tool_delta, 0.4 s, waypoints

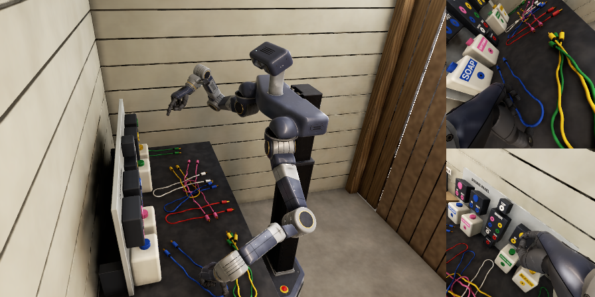R -202 633 1406, -10 96 -27, -84 -23 -49, 0, tips 33 78 94, 29 110 121, 6 41 64, -10 38 59, -22 37 54. L -2 986 708, 6 100 -7, 64 -9 -76, 45, tips 18 -9 119, 17 -90 122, 5 -48 98, -10 -41 66, -22 -39 59. Base. Camera 1014, 1 51 86, 100 -2 0

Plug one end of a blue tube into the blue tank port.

Rt500500501i500500500m500500500r500500500l500500500 L500500500500500500551t497521504i507484502m501441527r500500500l501500500 B500500500
